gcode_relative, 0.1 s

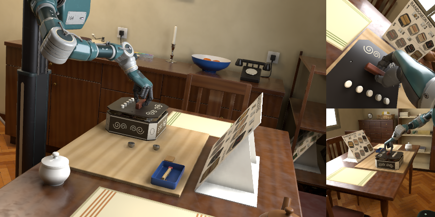R 478 -5 893, -2 0 -100, 99 13 -2, 14, tips 15 32 125, 24 61 125, 6 61 125, -10 43 56, -22 42 51. Base. Camera 1114 -1374 1321, -35 89 -28, 91 40 13

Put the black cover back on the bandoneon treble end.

G91 G1 X0.0 Y0.0 Z0.0 A0.0 B0.0 C0.0 S0.0
